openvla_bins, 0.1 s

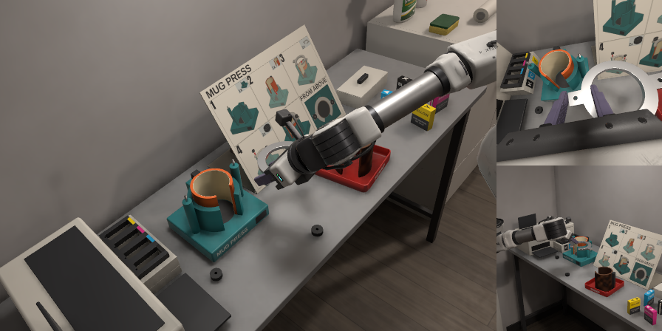R 42 16 929, -48 25 84, 61 -59 53, 42. Base. Camera 816, -12 -74 -66

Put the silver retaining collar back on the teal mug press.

112 136 121 128 130 131 76 128 128 128
